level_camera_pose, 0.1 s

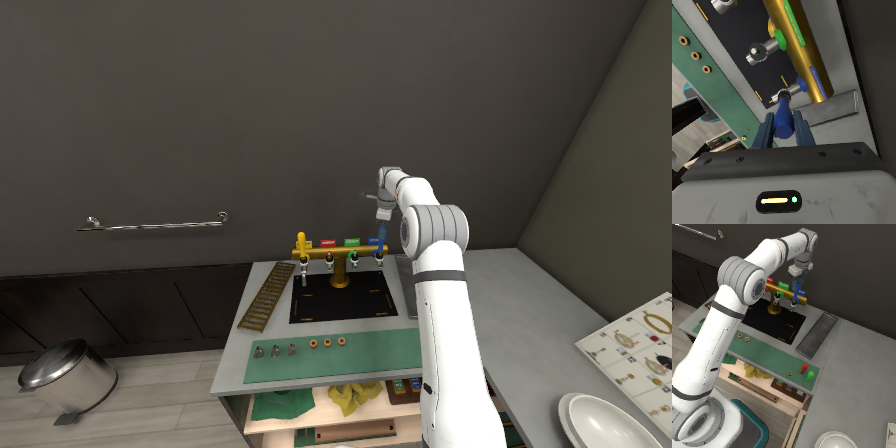R 176 484 703, 0 100 0, 33 0 94, 26. Base. Camera 806, 0 53 85, 100 0 0
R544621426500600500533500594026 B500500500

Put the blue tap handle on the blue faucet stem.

R544621426500600500575500566001
